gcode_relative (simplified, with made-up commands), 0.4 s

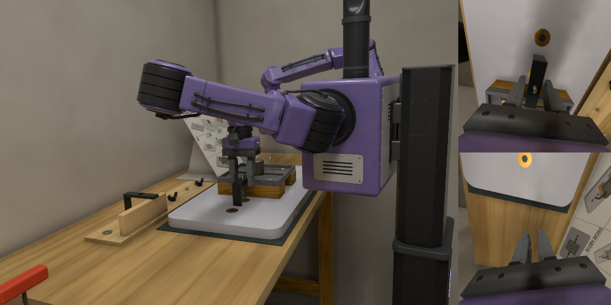R 460 -381 145, 0 1 -100, 85 52 0, 18. L 332 88 83, 0 0 -100, 99 16 0, 38. Base. Camera -186 945 363, 54 -82 -20, -84 -54 -6

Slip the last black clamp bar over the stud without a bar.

T2 G91 G1 X0.5 Y0.8 Z14.7 A0.0 B0.0 C0.2 S37.8
